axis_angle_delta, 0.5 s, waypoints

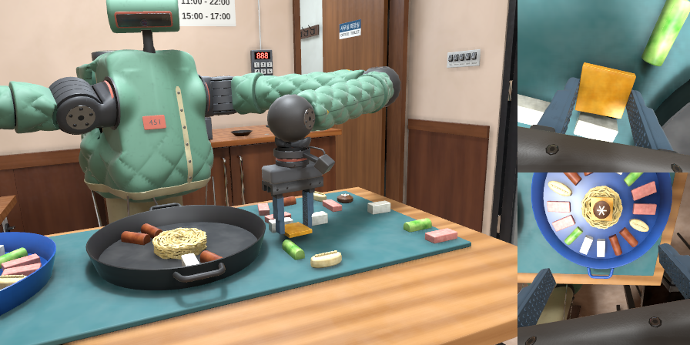R 536 -569 291, 0 0 -100, 0 -100 0, 110. L 746 -9 38, 0 0 -100, -18 -98 0, 51. Base. Camera 1332 -498 313, -80 56 -22, 58 81 -5

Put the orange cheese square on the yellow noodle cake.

right position: -0.1 0.0 0.0
left position: -1.7 -3.6 5.3; rotation: 0.07 0.03 -1.00 0.9; gripper: 4.9
base: 0.0 0.0 0.0
